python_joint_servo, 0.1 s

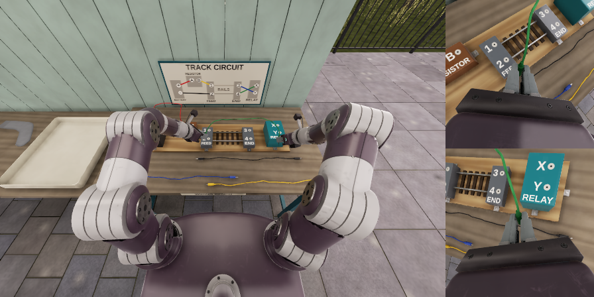R joints 25 16 41 88 75 29 69, 525 -294 163, 55 26 -79, 35 -93 -6, 11. L joints 3 10 58 74 77 30 65, 550 103 164, 47 -47 -75, -71 -70 -1, 11. Torso joints 733. Base. Camera 16 0 780, 59 0 -81, 1 -100 0
right.servo_j([0.444, 0.283, 0.719, 1.542, 1.308, 0.509, 1.203])
right.gripper.move(0.011)
left.servo_j([0.050, 0.174, 1.007, 1.287, 1.342, 0.529, 1.127])
left.gripper.move(0.011)
torso.move(0.733)
base.move(0.000, 0.000, 0.000)

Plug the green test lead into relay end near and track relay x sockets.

right.servo_j([0.528, 0.324, 0.811, 1.405, 1.510, 0.614, 1.039])
right.gripper.move(0.000)
left.servo_j([-0.028, 0.212, 1.133, 1.134, 1.600, 0.586, 0.972])
left.gripper.move(0.000)
